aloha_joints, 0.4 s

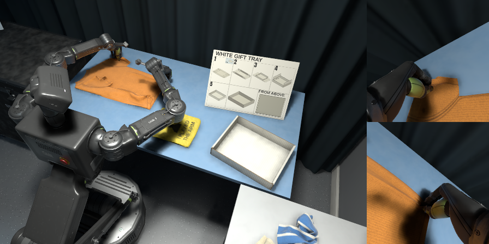R joints 87 33 -80 82 57 -75 53, 631 -161 817, 0 0 -100, 100 -5 0, 0, tips 15 42 124, 21 54 126, 4 52 126, -13 47 122, -28 49 109. L joints 97 15 -102 44 -106 62 -129, 724 171 816, 0 1 -100, -97 -25 -1, 0, tips 14 -38 125, 21 -50 126, 3 -48 125, -12 -47 122, -27 -49 109. Torso joints 228. Base. Camera -430 -689 1892, 59 22 -78, 36 -93 1
[1.691, 0.254, -1.783, 0.768, -1.855, 1.079, -2.256, 0.00, 0.014, -0.038, 0.125, 0.021, -0.050, 0.126, 0.003, -0.048, 0.125, -0.012, -0.047, 0.122, -0.027, -0.049, 0.109, 1.511, 0.570, -1.389, 1.424, 0.988, -1.308, 0.928, 0.00, 0.015, 0.042, 0.124, 0.021, 0.054, 0.126, 0.004, 0.052, 0.126, -0.013, 0.047, 0.122, -0.028, 0.049, 0.109, 0.228, 0.000, 0.000, 0.000]

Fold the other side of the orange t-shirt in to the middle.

[1.722, 0.285, -1.784, 0.831, -1.863, 1.086, -2.257, 0.00, 0.020, -0.075, 0.106, 0.019, -0.028, 0.115, 0.005, -0.039, 0.120, -0.012, -0.048, 0.122, -0.027, -0.050, 0.109, 1.518, 0.582, -1.385, 1.450, 0.979, -1.316, 0.932, 0.00, 0.020, 0.077, 0.105, 0.019, 0.031, 0.116, 0.005, 0.041, 0.120, -0.013, 0.047, 0.122, -0.028, 0.049, 0.109, 0.228, 0.000, 0.000, 0.000]
